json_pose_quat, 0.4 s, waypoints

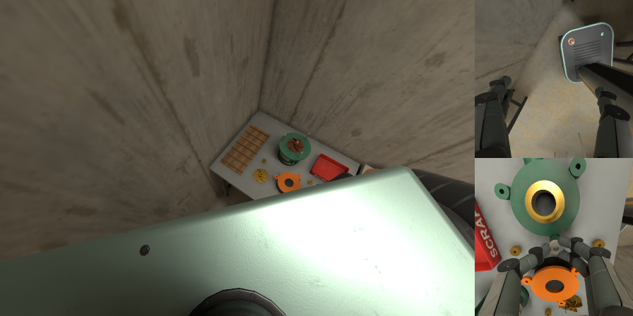R 181 -417 83, 1 0 -100, -59 80 -1, 9, tips 0 -13 145, 12 14 146, -12 13 146. L 69 275 54, 0 0 -100, -27 -96 0, 126, tips 0 75 146, 12 -74 147, -12 -74 147. Base. Camera 109 -15 867, 42 -10 -90, -23 -97 0
{"right": {"position": [0.181, -0.417, 0.083], "rotation": [0.004, -0.312, 0.950, -0.002], "gripper": 0.009, "thumb": [0.000, -0.013, 0.145], "index": [0.012, 0.014, 0.146], "middle": [-0.012, 0.013, 0.146]}, "left": {"position": [0.069, 0.275, 0.054], "rotation": [0.001, -0.991, 0.136, 0.000], "gripper": 0.126, "thumb": [0.000, 0.075, 0.146], "index": [0.012, -0.074, 0.147], "middle": [-0.012, -0.074, 0.147]}, "base": [0.000, 0.000, 0.000]}

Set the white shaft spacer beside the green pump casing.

{"right": {"position": [0.182, -0.416, 0.083], "gripper": 0.000, "thumb": [0.000, 0.004, 0.137], "index": [0.012, 0.001, 0.141], "middle": [-0.012, -0.001, 0.141]}, "left": {"thumb": [0.000, 0.075, 0.145]}}
